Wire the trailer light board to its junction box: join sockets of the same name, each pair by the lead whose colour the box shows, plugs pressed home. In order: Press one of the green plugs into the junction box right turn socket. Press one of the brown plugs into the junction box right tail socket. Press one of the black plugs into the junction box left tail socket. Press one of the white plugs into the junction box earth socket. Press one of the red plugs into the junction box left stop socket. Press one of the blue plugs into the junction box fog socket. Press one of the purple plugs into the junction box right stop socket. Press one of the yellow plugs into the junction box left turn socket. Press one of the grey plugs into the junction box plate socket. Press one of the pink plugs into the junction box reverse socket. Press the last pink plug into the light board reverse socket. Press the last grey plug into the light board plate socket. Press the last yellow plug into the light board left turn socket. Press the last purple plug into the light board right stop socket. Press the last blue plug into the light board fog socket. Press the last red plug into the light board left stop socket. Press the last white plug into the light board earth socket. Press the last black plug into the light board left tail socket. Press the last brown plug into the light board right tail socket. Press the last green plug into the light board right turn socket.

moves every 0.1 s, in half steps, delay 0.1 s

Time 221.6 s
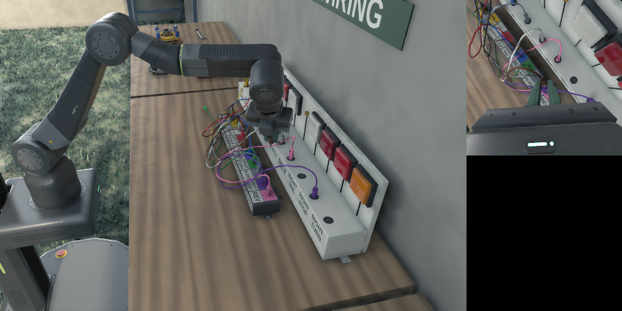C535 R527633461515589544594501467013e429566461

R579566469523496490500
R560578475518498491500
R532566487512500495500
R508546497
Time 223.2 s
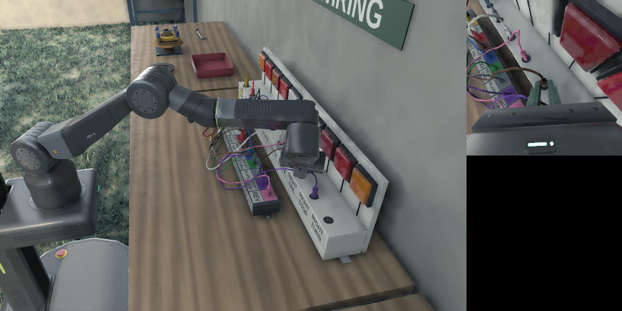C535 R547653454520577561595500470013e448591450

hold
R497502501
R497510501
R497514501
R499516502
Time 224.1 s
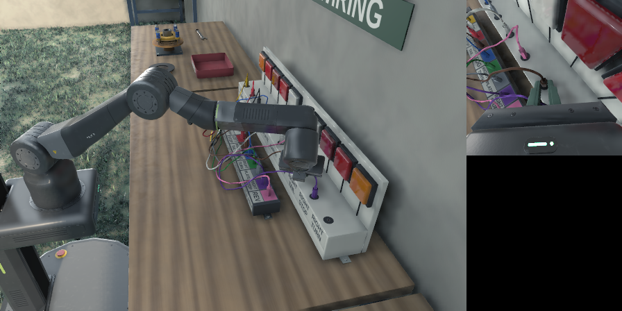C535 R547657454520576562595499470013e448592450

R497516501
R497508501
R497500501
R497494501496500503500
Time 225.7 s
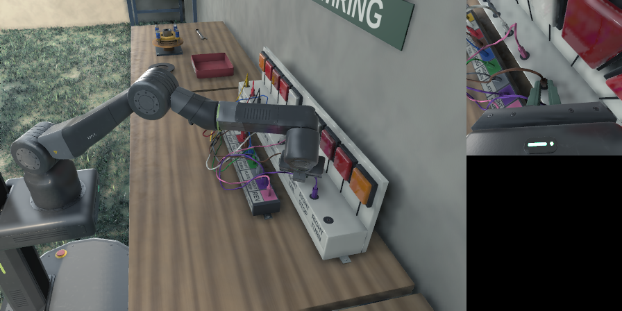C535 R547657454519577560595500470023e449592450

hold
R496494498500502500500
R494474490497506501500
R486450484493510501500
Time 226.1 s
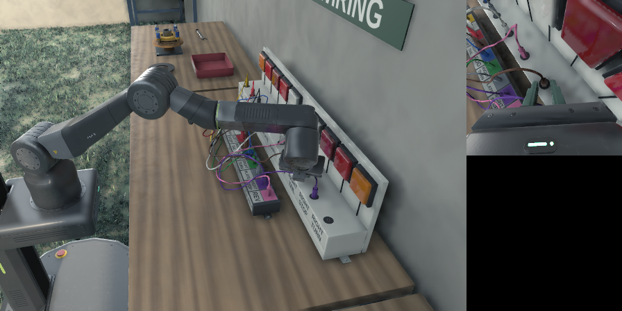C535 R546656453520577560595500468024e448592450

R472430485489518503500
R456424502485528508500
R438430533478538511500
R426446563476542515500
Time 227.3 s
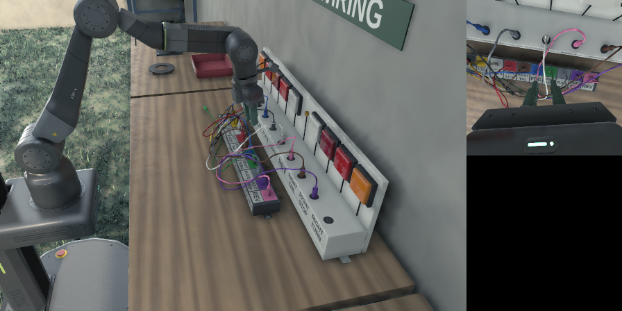C535 R510636493513599505539500408024e413554483

R437502607494546529500
R436502609496546529500
R435502610499546531500
R435502610502548530500
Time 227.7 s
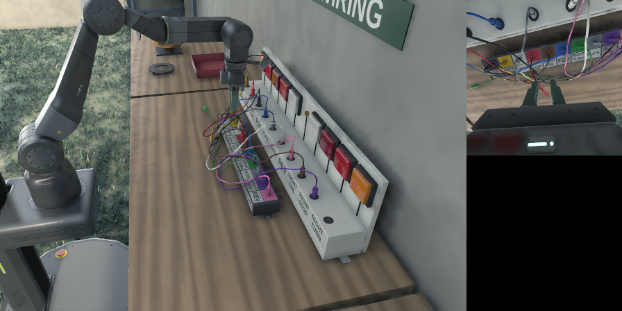C535 R496636517493600499505499400024e412556494

R438502610505548530500
R438502610508546531500
R438502610511546531500
R441506607514548530500
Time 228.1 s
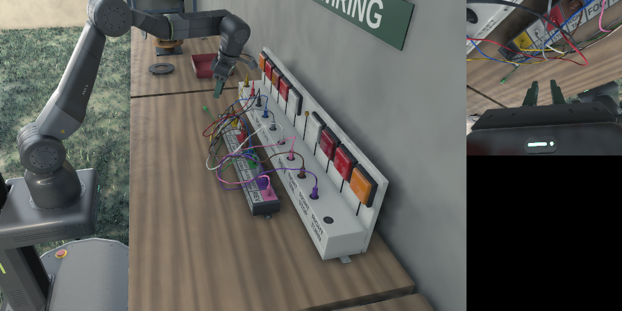C535 R482637542471595508470499405024e414560504

R447514605517548527500
R458528602518548525500
R472546596521548525500
R484562591524548524500
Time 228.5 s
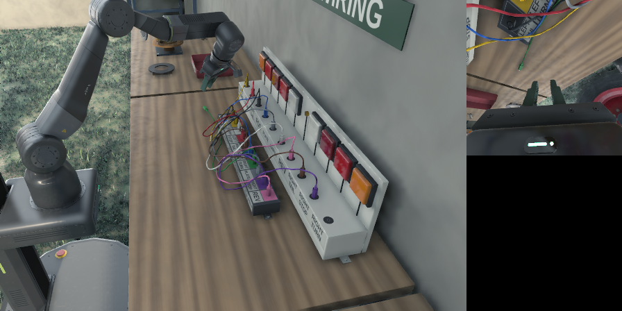C535 R471642565460587530439499421024e414562509

R490576587526548520500
R495582586526548518500
R498582580526548516500
R500574568524542510500
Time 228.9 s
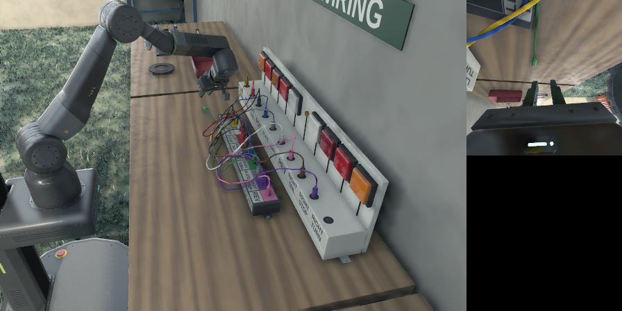C535 R469659584463573558415499447024e418567513

R502552548520530506500
R503530529513520505500
R503514511
R501504503503504499500
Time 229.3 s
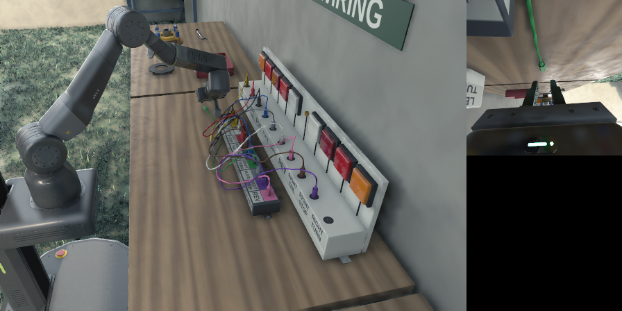C535 R469670594472564572406499465024e421572517

hold
R501498498
hold
hold
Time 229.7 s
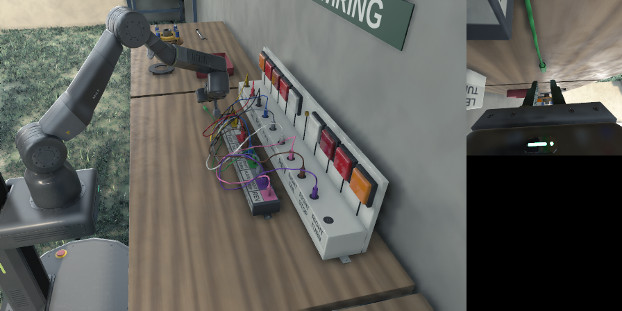C535 R469670594473563573406500466024e421572517

hold
hold
R500498496
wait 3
R497508501
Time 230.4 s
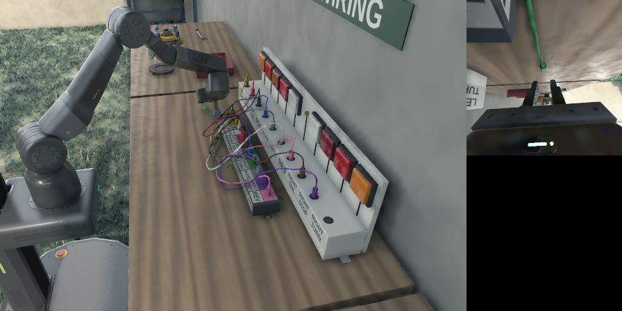C535 R469670594473563573406500466024e421572517

R496518503
R496528503500498500500
R496532503
R497528501
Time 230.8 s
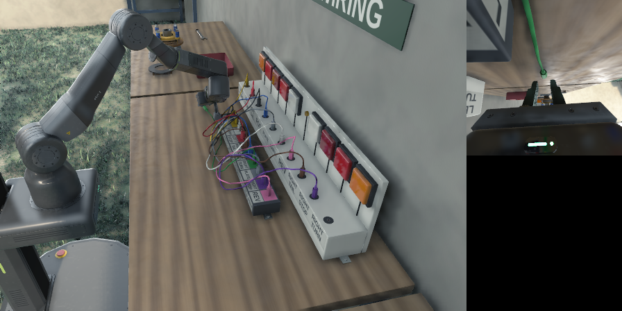C535 R469675595473563572406500465024e423574518

R498520499502498501476
R498510499
R498502499500500500500
hold
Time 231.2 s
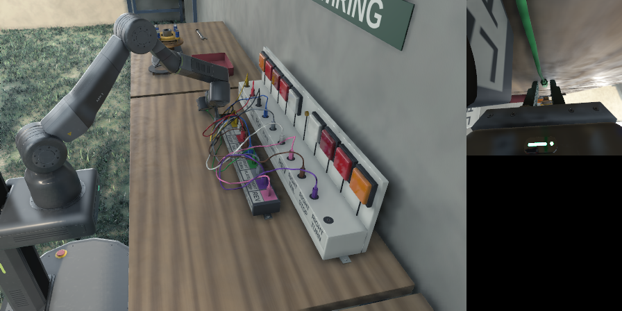C535 R469679595472563573407499464014e425578519

hold
hold
R499494497
R497476496499498497500
R490460488496496498500
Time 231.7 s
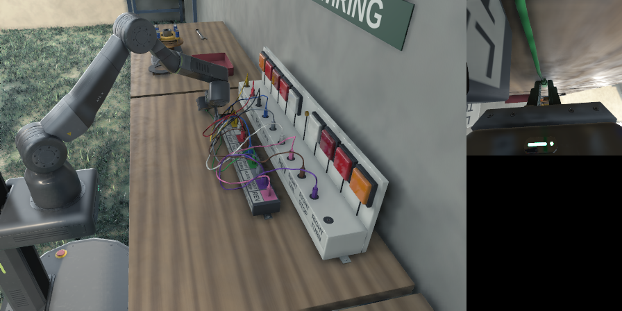C535 R469679595472563572407500464013e425577519

R465460455489488494500
R441470419484478492500
R425476402482474491500
R422482395481474490500
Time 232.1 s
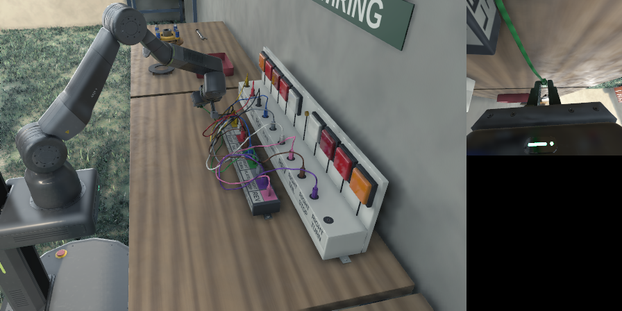C535 R462671586468569565410501456013e418568515

R419482392479474489500
R419482392480472487500
R421484393481472488500
R425484393482474486500
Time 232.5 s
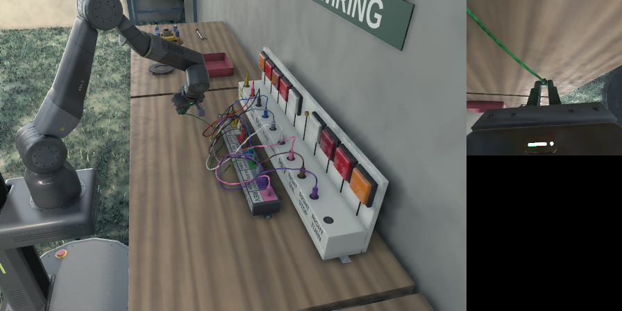C535 R445668563464580548421501439013e405555505

R439484384482472484500
R454484376482470484500
R478484371482472482500
R499484368485472481500
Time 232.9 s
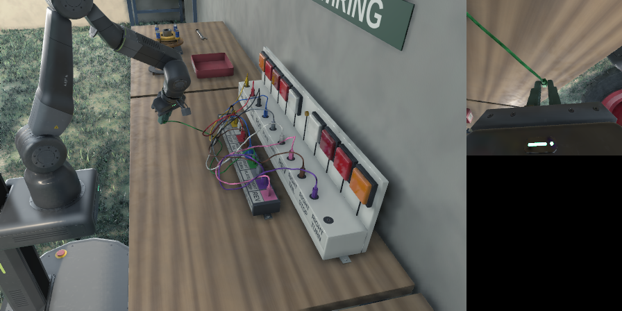C535 R432664538466589530435501424013e391546495

R519486370485472481500
R531488372485474481500
R538488373488474480500
R542486373488474480500
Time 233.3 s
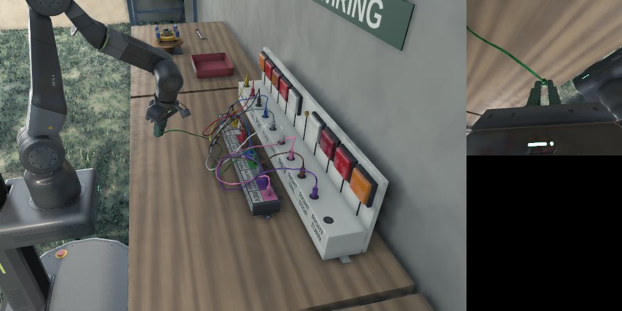C535 R434661514474595516450501414013e383542485

R551482378489472478500
R562476386492472477500
R576470395492472477500
R584466404492474476500
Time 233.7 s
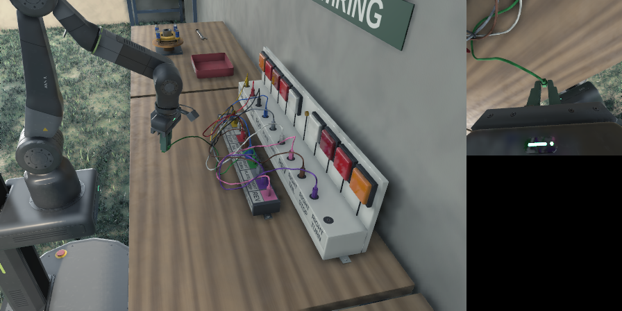C535 R446657484488599505471501404013e381541478

R593462413494474477500
R597460418494474477500
R600460422496474478500
R599460423499474477500
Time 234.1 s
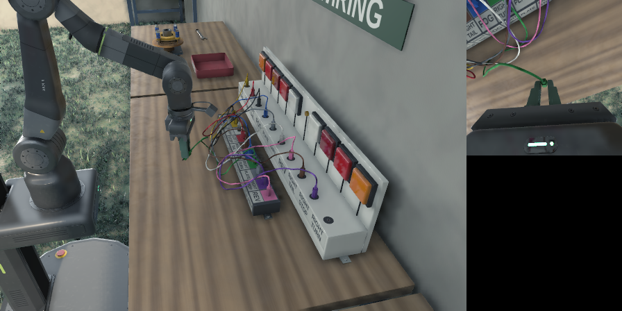C535 R463650467502600500488501401013e385541473

R601460424500474475500
R601462424501474476500
R602468427500476478500
R605472429502476479500
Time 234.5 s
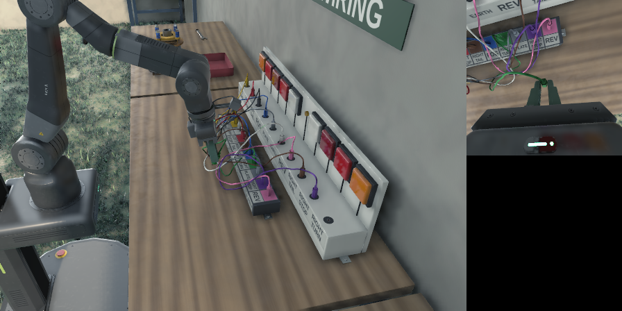C535 R487641449521598503510501401013e394544468

R607476434503474477500
R607482434505476478500
R608484437507476479500
R609484440508476477500
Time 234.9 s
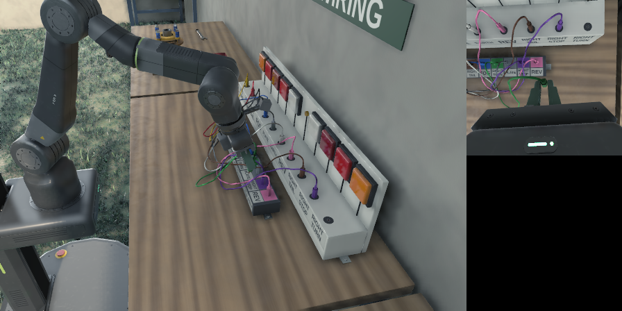C535 R511636434535593511529500404013e409551460

R607484439508476477500
R606488441508476480500
R604508444510476481500
R597534449510478481500
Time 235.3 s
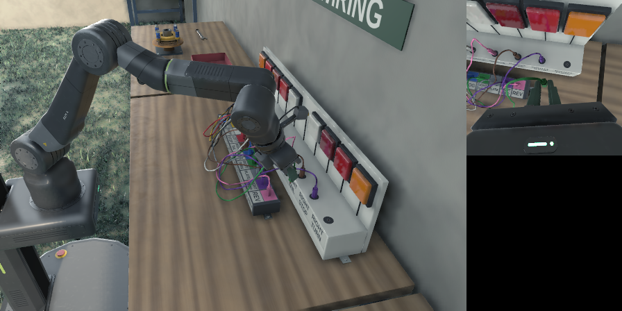C535 R532633421544587522544500410013e427566448

R580562459511480483500
R562580472509484487500
R535570485
R513548498502498496500
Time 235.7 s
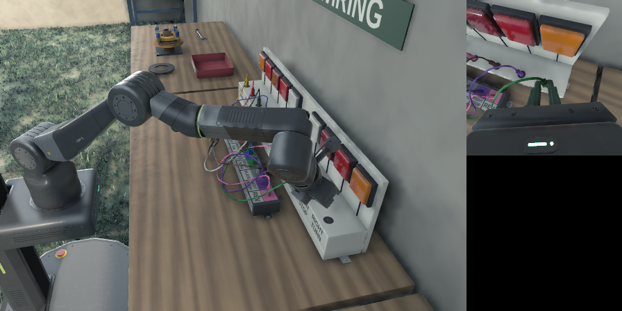C535 R554646410550578538560501420013e443592435

R499522502
R497510501
hold
hold
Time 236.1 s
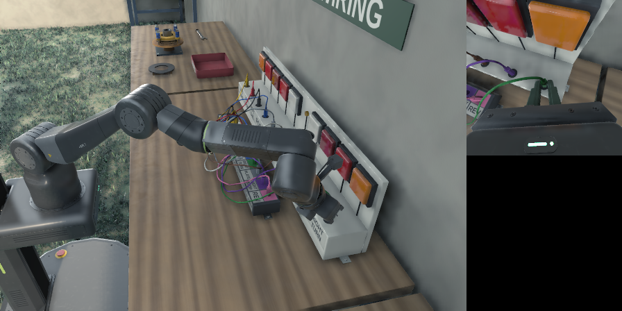C535 R556653409551577539561500420013e445596434

hold
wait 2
R497498505
hold
hold
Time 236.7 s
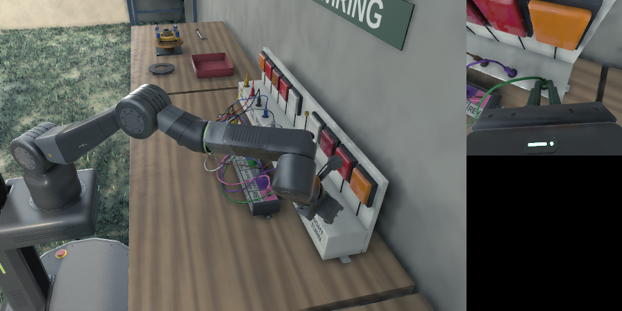C535 R556653410551577539560500420013e445596434

R496496503
hold
hold
R499504502
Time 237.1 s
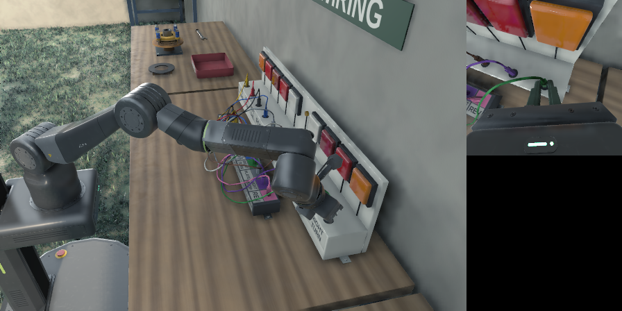C535 R555653410551577539560500420013e445595434

R499510502498500499500
R499514502
R498514504
R496520503
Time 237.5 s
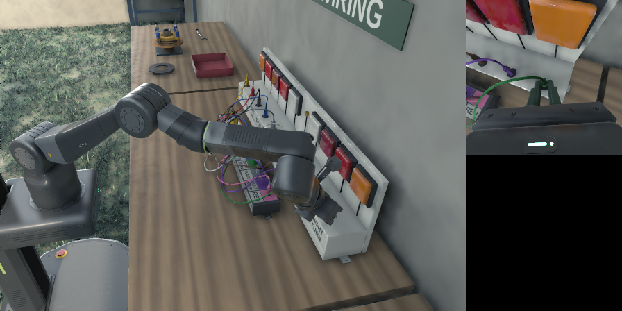C535 R556655410551577538560499420013e445595435

R497524501
R497528501
R497532501
R497524501
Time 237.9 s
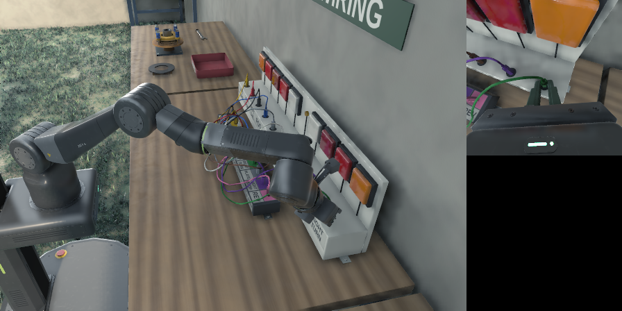C535 R556656410552576539561499420013e445595434

R497508501
R497500501
R496494503
R496492503
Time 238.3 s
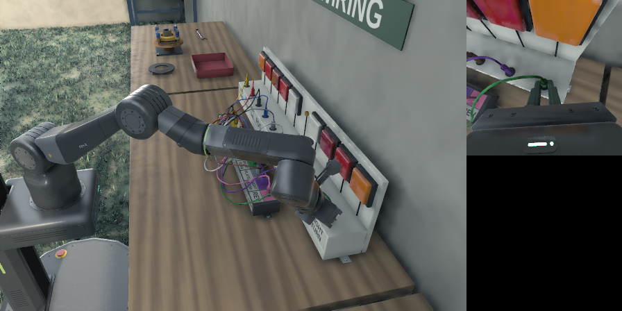C535 R556657410551577539561500420013e446596434

hold
hold
R496496503
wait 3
R497496501500500500517
hold
hold
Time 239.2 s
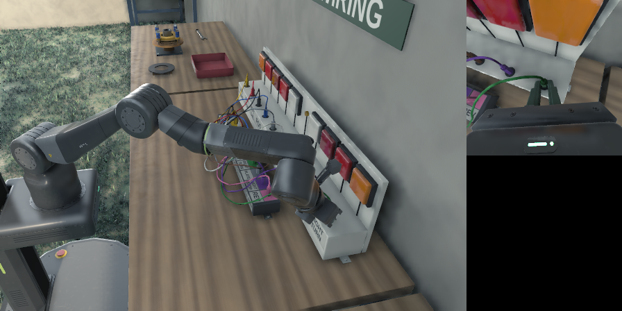C535 R556657410551577538560500420013e446596435

hold
hold
hold
R494492499
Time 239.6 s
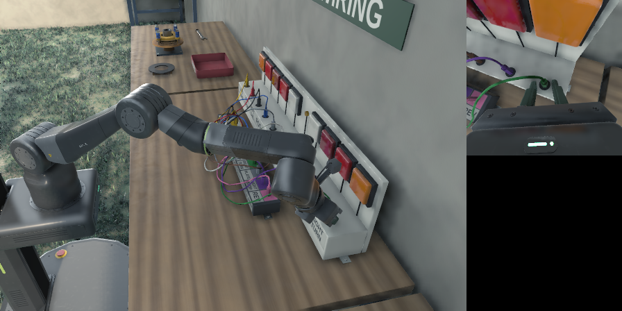C535 R556656410551577538560500420030e446596435

R488474493
R477452488
R462432482
R444422482
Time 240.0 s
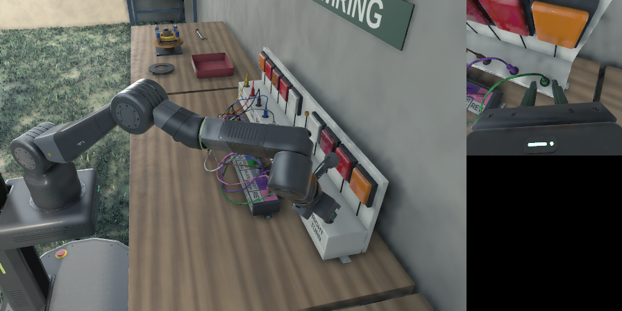C535 R553650408551577538560500420030e444593434

R423424491500502500500
R404442506500506500500
R390466524500512500500
R386486537500516500500
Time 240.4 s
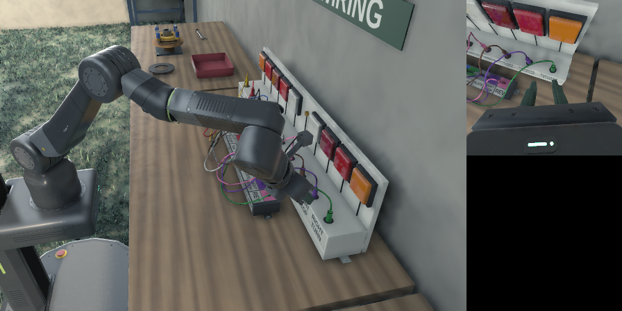C535 R535636407553577536557499418030e430574436

R386496544500516500500
R386502544501516503500
R386502544501516503500
R385502546500516500500
